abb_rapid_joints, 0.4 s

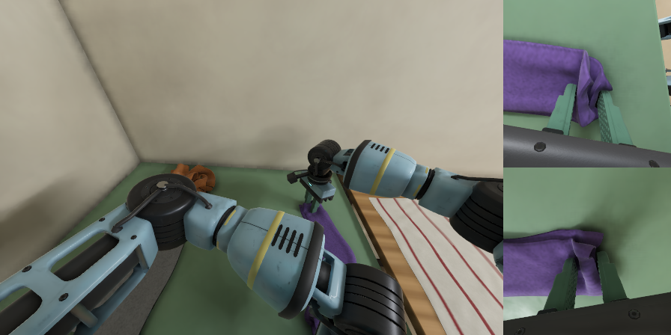R joints 109 32 -91 77 -93 87 -63, 580 -205 855, -6 -1 -100, 94 33 -6, 25. L joints 110 -14 -99 103 -101 84 -10, 265 -148 855, 4 -3 -100, -78 62 -5, 27. Torso joints 406. Base. Head 0 38. Camera 199 1 1323, 79 0 -62, 0 -100 0
T_ROB_R: MoveAbsJ [109.2,31.8,-90.9,77.4,-93.2,86.8,-63.4], vmax, fine, tool0;
T_ROB_R: g_MoveTo 24.6;
T_ROB_L: MoveAbsJ [109.9,-14.3,-98.8,103.0,-100.9,84.2,-10.0], vmax, fine, tool0;
T_ROB_L: g_MoveTo 26.7;
Set_torso [405.5];
Set_base [0.0,0.0,0.0];
Set_head [0.1,38.1];

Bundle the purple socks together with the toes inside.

T_ROB_R: MoveAbsJ [108.9,34.0,-91.1,81.2,-93.8,86.2,-61.7], vmax, fine, tool0;
T_ROB_R: g_MoveTo 7.9;
T_ROB_L: MoveAbsJ [109.5,-14.9,-98.6,99.8,-100.1,83.9,-12.5], vmax, fine, tool0;
T_ROB_L: g_MoveTo 8.8;
